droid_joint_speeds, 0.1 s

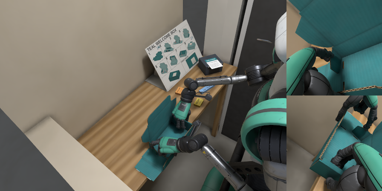R joints 25 23 -43 98 58 -74 -44, 382 -3 29, -4 -2 -100, 6 100 -3, 13, tips 15 31 123, 23 59 123, 6 59 122, -10 43 54, -22 42 51. L joints -21 13 -15 128 -20 -61 36, 385 183 49, 20 3 -98, -96 -20 -20, 93, tips 18 -1 126, 24 -109 123, 7 -109 124, -10 -40 66, -21 -39 60. Torso joints 330. Base. Camera 108 590 910, 47 -54 -70, -82 -55 -13

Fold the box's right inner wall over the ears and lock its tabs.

[-0.02, 0.04, 0.04, 0.08, 0.03, 0.03, -0.04, 0.73, 0.000, 0.000, 0.000, 0.005, 0.036, 0.007, 0.000, 0.036, 0.008, 0.000, -0.010, 0.015, 0.005, -0.015, 0.016, 0.01, 0.00, 0.01, -0.01, 0.01, 0.00, 0.00, 0.19, 0.000, 0.000, 0.000, 0.000, 0.000, 0.000, 0.000, 0.000, 0.000, 0.000, 0.000, 0.000, 0.000, 0.000, 0.000, 0.001, 0.000, 0.000, 0.00]
